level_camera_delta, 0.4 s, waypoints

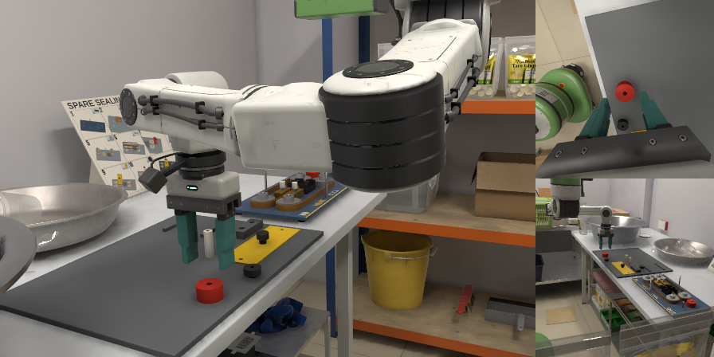R -98 272 688, 0 100 0, -89 0 45, 52. Base. Camera 348, -1 23 97, 100 4 0

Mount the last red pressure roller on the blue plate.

R499545500500500500500 B500500500
